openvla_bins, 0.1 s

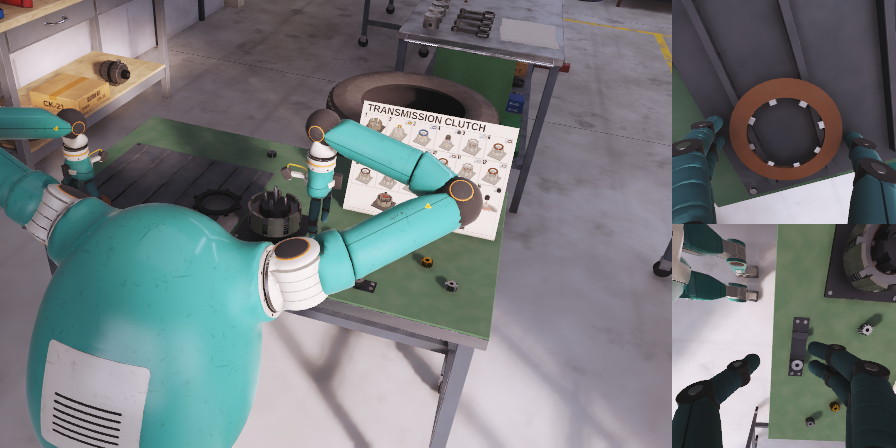R -42 0 1353, -8 81 58, 16 -56 81, 52, tips 0 -35 145, 12 34 146, -12 35 147. L -652 -50 1614, -8 81 58, 78 41 -47, 126, tips 0 76 145, 12 -74 146, -12 -74 146. Base. Camera 945, 8 -82 -57

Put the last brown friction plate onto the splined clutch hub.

128 128 128 128 128 128 105 128 128 128 128 128 128 128 128 128 128 128 128 128 128 128 255 128 124 129 128 132 128 128 132 128 128 128 128
